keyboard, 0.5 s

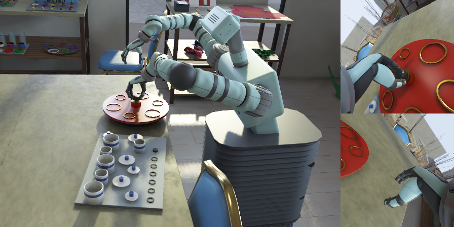R -140 615 1634, 0 100 0, -97 0 -24, 57, tips 13 4 105, 17 74 105, 3 74 105. L -98 677 1377, 0 100 0, 96 0 -27, 23, tips 12 -21 104, 17 -58 106, 3 -56 105. Base. Camera 765, 3 48 88, 100 -7 0

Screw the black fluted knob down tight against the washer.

L> a1 e25 x15
